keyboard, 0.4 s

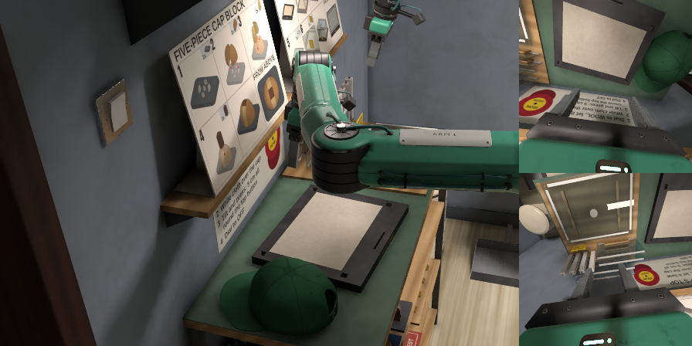R 248 694 1693, -22 97 8, -35 -1 -94, 48. L 28 754 1324, -16 98 6, -39 0 -92, 95. Base. Camera 1810, -5 52 85, 100 9 0

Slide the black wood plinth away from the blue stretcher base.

R> a40 f72 w65 i4 e1 j9 x26 L> a23 f92 w40 i4 e3 j8 x7
